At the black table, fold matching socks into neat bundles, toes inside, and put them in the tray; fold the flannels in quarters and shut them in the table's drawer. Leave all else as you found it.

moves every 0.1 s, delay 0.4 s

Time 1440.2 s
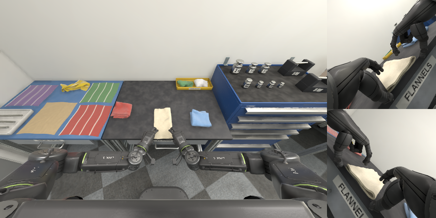C550 R514656326478582553469442576057t513504605i520574605m505574605r492534556l483533550e598602272 L486656325521582553470557424057t513496604i520426606m505426605r492466555l482467550e402601272 E500550

R500509499e496501502 L500509499
R500505498 L500504498
R500502496 L500502496
R500501493 L500501493
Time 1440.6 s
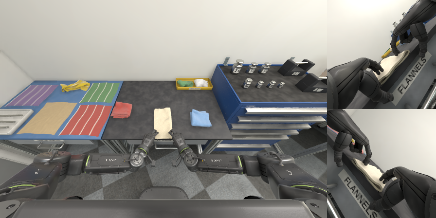C550 R514662326478582553469442576057t513504605i520574605m505574605r492534556l483533550e597604271 L486662325521582553470557424057t513496604i520426606m505426605r492466555l482467550e404604271 E500550

R500500490 L500501490
R500500489 L500501488501500500500
R500500488502499500500 L500501488502500499500i500502500
R500501489504500501500i500498500m500499500 L500502489504500498500m500503500
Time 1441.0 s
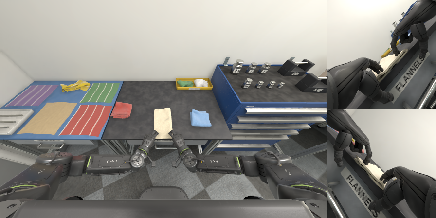C550 R514663324478582554469442576058t513504605i520575605m505575605r492534556l483533550e596604271 L486663324521582554470558424059t513496604i520425605m505424605r492466555l482467550e405604270 E500550

R500503490507500503500 L500503490507500497500i500503500e502505496
R500504492510500505500 L500504491510500496500
R499505494514500506500i501498500m500498501 L501505493514500495500m500503500
R499506496517500507500m500498501 L501506496517500494500i500503500m500503500
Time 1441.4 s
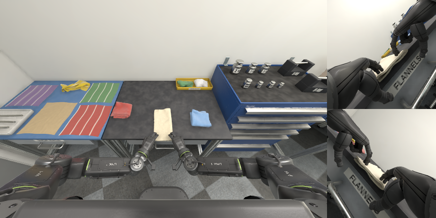C550 R514663321477581555469441574058t513504605i520575605m505575605r492534556l483533550e597605270 L486663321522581555471559425059t513496604i520425605m505424605r492466555l482467550e404605269 E500550

R499507497519500507500m500498500 L501507497519500493500m500504500
R499507499519500507500 L501507499519500492500i500503500
R499506500518500507500 L502506499517501493500e518517488
R498504500514499506500e484512494 L502505500514501494500e515515488
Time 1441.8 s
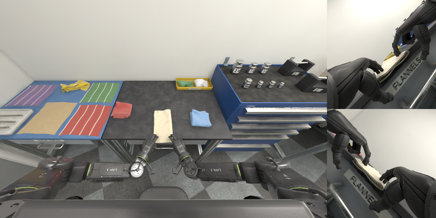C550 R513664320473571565473430566058t513504605i520574605m505575606r492534556l483533550e594608267 L486664320525571566474570434058t513496604i520425605m505425605r492466555l482467550e407608267 E500550

R499503500510499504500i499499500e488510493 L501503499510501496500e511512488
L500502499
hold
hold
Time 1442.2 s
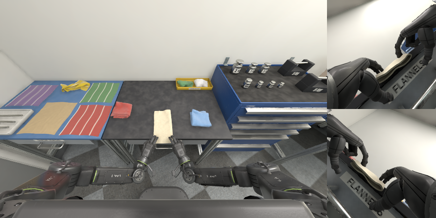C550 R513665320468554578479416550057t513504605i521574605m505574605r492534556l483533550e589613265 L487665320531554578480584449058t513496604i520426605m505426605r492466555l482467550e412613264 E500550

Lm499503499
hold
hold
R499500501504500502500t500503500i500494500m500495500e494505496 L501500501504500498500t500495500i500506500m500506500e506505496
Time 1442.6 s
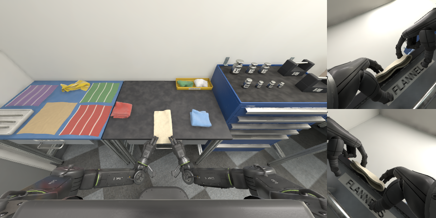C550 R513666321467550580481413546057t513504605i520574605m505574605r492534556l483533550e587615263 L487666320532550581482587454057t513496604i520426605m505426605r492466555l482467550e414615262 E500550

R499500502508500504500e489509492 L501500502508500497500m501505500e511509492
R498500503512500505500m500495500e484512489 L502500503511500495500t500495500e516512489
R499499503512500505500t500503500i500495500m500495500 L502500502512500495500t500495500i500505500m500505500
R499499502i500495500m500495500e487509491 L501499502t500495500i500505500e514509491
R499497502505501502500i500495500m500495500e493506492 L501498502505499498500i500505500m500505500e508506492
R499497501t500503500i500495500m500495500 L501497502t500496500i500505500m500505500
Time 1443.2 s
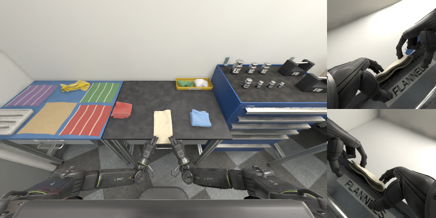C550 R512665322465541584484409538051t513507605i520570605m505571605r492534556l483533550e585617262 L488665321534542584485591461049t513491604i520430605m506429605r492466555l482467550e416617260 E500550

R499496501i500495500m500494500e501502493 L501497501t500496500i500505500m500505500e500503493
R500496501499500500500t500504500i500495500m500494500e503500495 L501496501499500501500t500496500i500505500m500505500e497500495
R500495500498500499500t500504500i500495500m500494500 L500495501498500501500t500496500i500505500m500505500
R500495501495500498500t500504500i500495500m500494500 L500495500495500502500t500496500i500505500m500505500
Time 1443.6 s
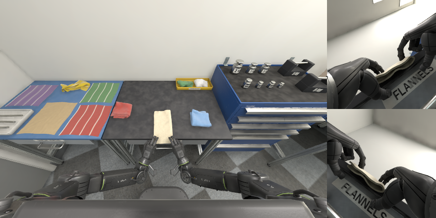C550 R512664323464535586487407533043t513510605i520565605m505566606r492534556l483533550e582619259 L488664322534536587487593466040t513486604i520434605m505433605r492466555l482467550e419619258 E500550

R500494500493500497500t500505500i500495500m500494500 L500494500493500503500t500496500i500505500m500505500
R500494500490500496500t500505499i500494500m500493499 L500494500490500504500t500496500i500505500m500505500
R500493500489500496500t499506500i500494500m500493499 L500493500489500504500t500496500i500506500m500505500
R499493499492500497500t499505500i500494500m500493499 L500493499492500503500t500496500i500506500m500505500
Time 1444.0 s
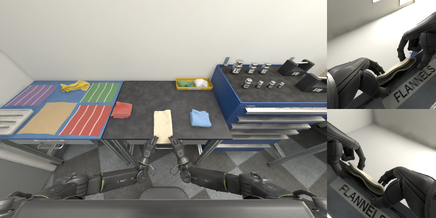C550 R512663323465538586486407535035t513513605i520561605m506561606r492534556l483533550e583619258 L488663323534538586487593464032t513482604i520438605m505437605r492466555l482467550e418619256 E500550

R499493498495499498500t500504500i500493499m500493499 L501493498t500496500i499506500m500505500
R499494497t500506500i500493500m500494500 L501494498t500496500i499507500m500506500
R499495497t500506500i500494500m500494500 L501495498t500496500i500507500m500506500
R499496497i499494500m500494500 L501495498t499496500i500507500m500506500
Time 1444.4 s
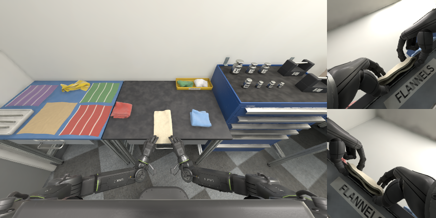C550 R512661323467548581482413545023t512520605i520555606m506555606r492534556l483533550e588617257 L488662323532549581483587454022t513478605i521443606m505442606r492466555l482467550e413617255 E500550

R499496498t500506499i499493499m500493499 L501496497t499496500i500508499m500506499
Rt500506499i500493499m499493499 Lt500495500i500508499m500506499
R500498499t500506500i500494499m499493499 Lt500495500i500508499m500506500
Ri500494499m499492499 L500499499t500494500i499507499m500506500
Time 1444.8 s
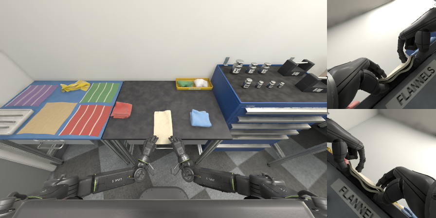C550 R512660322466550580481414546009t513526605i520548606m506548606r492534556l483533550e590616256 L488660322531550581482587453010t513473605i520451606m505449606r492466555l482467550e412617255 E500550

Rt500507499i499494498 Lt500492499i499507498m500507499
R500500499i498496499m500494497 Lt500496499m500508499
Rt501514496i497494498m499491495r500500498l500500499 Lt500493498i499504499m499504498
Rt501520493i497491496m499488493l500500498 Lt501486496i497507497m499507496
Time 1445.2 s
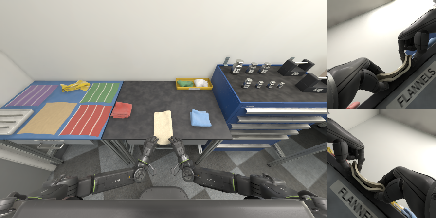C550 R512659322466550580481413546004t513527606i521543606m505545608r492534556l483533550e590616256 L489659322531550581482587454005t513472606i521456606m506453607r492466555l482467550e412616255 E500550

Rt502521493i497490496r500500497 Lt501480494i496509497m498509495r500500498l500500498
Rl501500498 Lt502477492i496510496m499511494
Rr500500498l501500498 Lr500500497l501500498
Rr500500498 Ll501499498
Rr500500498l500500498 Lr500500498
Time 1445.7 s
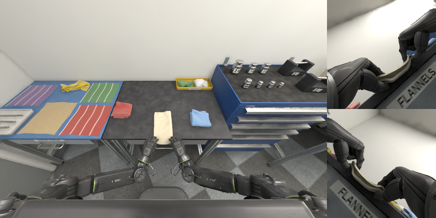C550 R512659322466550580481413546002t513528605i521542606m507544607r492534554l482533549e590616256 L489659322531550581482587454003t513472606i521458605m506454607r492466555l482467550e412616255 E500550

R500496500r500500498l500500498 L499496500499501500500r500500498l500500498
R500489500498500500500r500500498 L499489499497501500500r499500498l500500498
R500482500496500500500r500500498l500500498 L498482500495500500500r499500498
R500478501494500500500r500501498 L499478501494500500500r500500498l500500498
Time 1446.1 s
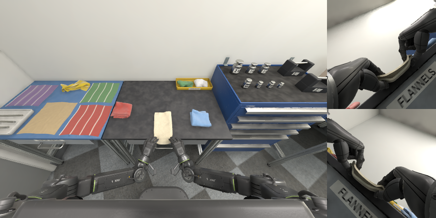C550 R512659322466550580481413546002t513529605i520543606m508544607r492533551l483533546e590616256 L489659322531550581483587454002t513471606i522458606m508455606r492466552l483466546e412616255 E500550

R500477502492500500500l500501499 L499477503493500500500r500499498
R500477506491500500500 L500476505491500500500l500499498
R500477509490500500500r499501499 L499477508490500500500l500499499
R500478512489500500500m497488494l500501499 L500477511489500500500r500499499
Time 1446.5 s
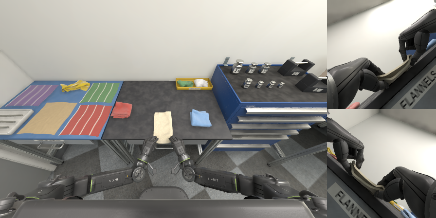C550 R512654322466554577481416550002t513529605i520543606m508544607r492534549l482533544e593614256 L488654322532554578482584449002t513470606i522458606m508455606r492466549l482466544e408615254 E500550

R500479512489500500500 L500479513489500500500
R500480513488500500500r500501499 L500480514488500500500m497510495
R500481514487500500500 L500482514487500500500r500499499
R500482516487500500500r500501499 L500482516487500500500
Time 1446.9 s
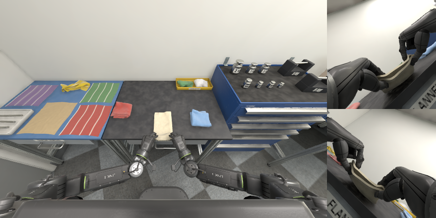C550 R512647325467563570481422560002t513529606i520542606m508544607r491535548l482534543e597611256 L488647325532563571482578439001t513471606i522458606m508455606r492465548l482465543e404612254 E500550

R500483517486500500500 L500484517486500500500
R500485518486500500500 L500484519486500500500
R500487519485500500500 L500487519485500500500e496484527
R500489520485500500500 L500489520485500500500
